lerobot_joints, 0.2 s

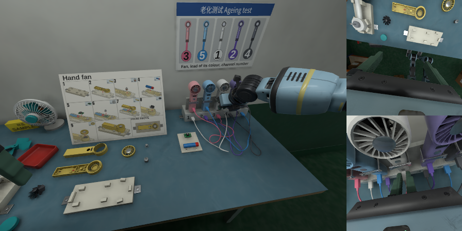R joints 138 42 -119 81 77 -44 47, 727 -304 94, 63 3 -78, 5 -100 0, 11. L joints 151 69 -87 129 118 -106 64, 356 300 236, 0 0 -100, 0 -100 0, 110. Torso joints 341. Base. Camera 221 -9 454, 79 -8 -61, -10 -99 0
{"right_j1.pos": 137.7, "right_j2.pos": 41.8, "right_j3.pos": -119.1, "right_j4.pos": 81.3, "right_j5.pos": 76.8, "right_j6.pos": -43.5, "right_j7.pos": 47.1, "right_grip.pos": 10, "left_j1.pos": 150.7, "left_j2.pos": 68.7, "left_j3.pos": -87.5, "left_j4.pos": 128.6, "left_j5.pos": 117.5, "left_j6.pos": -105.9, "left_j7.pos": 64.2, "left_grip.pos": 100, "t1.pos": 340.8, "forward.pos": 0.0, "left.pos": 0.0, "turn_left.pos": 0.0}

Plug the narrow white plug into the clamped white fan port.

{"right_j1.pos": 136.9, "right_j2.pos": 40.7, "right_j3.pos": -118.6, "right_j4.pos": 79.0, "right_j5.pos": 77.6, "right_j6.pos": -43.2, "right_j7.pos": 45.7, "right_grip.pos": 0, "left_j1.pos": 150.6, "left_j2.pos": 68.5, "left_j3.pos": -87.5, "left_j4.pos": 128.4, "left_j5.pos": 117.4, "left_j6.pos": -105.8, "left_j7.pos": 64.0, "left_grip.pos": 100, "t1.pos": 340.7, "forward.pos": 0.0, "left.pos": 0.0, "turn_left.pos": 0.0}
